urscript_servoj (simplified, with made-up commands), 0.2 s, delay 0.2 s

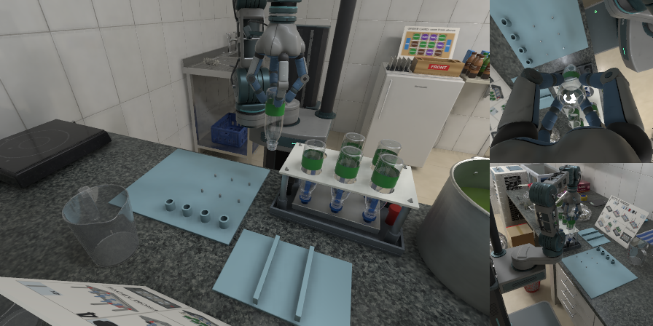R joints 27 -62 -19 109 -1 90 -80, 398 63 296, 0 0 -100, -44 90 0, 44, tips 0 -32 157, 32 0 157, 0 31 157, -31 0 157. Torso joints 579. Base. Camera 978 218 484, -78 -32 -55, -38 92 1
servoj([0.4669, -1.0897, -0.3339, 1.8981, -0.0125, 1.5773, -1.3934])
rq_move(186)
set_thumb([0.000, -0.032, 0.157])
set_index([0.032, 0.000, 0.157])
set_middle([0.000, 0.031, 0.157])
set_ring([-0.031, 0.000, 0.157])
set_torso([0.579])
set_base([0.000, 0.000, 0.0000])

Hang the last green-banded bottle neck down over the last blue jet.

servoj([0.2353, -1.1378, -0.2464, 1.7350, -0.0720, 1.6537, -1.2561])
rq_move(209)
set_thumb([0.000, -0.028, 0.156])
set_index([0.026, 0.000, 0.155])
set_middle([0.000, 0.024, 0.154])
set_ring([-0.025, 0.000, 0.155])
set_base([0.000, 0.000, 0.0002])
